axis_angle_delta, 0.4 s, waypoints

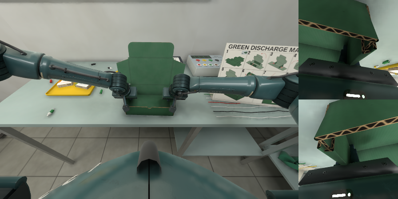R 516 -122 21, 48 -1 -88, 3 100 1, 13. L 523 112 24, 49 -2 -87, 3 100 0, 9. Base. Head 0 46. Camera 106 0 440, 70 0 -72, 0 -100 0

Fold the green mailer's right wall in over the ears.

right position: 0.3 0.0 -0.8; rotation: -0.41 -0.87 -0.27 2.3; gripper: 1.2
left position: 0.3 0.1 -1.0; rotation: -0.25 -0.96 0.09 0.9; gripper: 0.7
base: 0.0 0.0 0.0
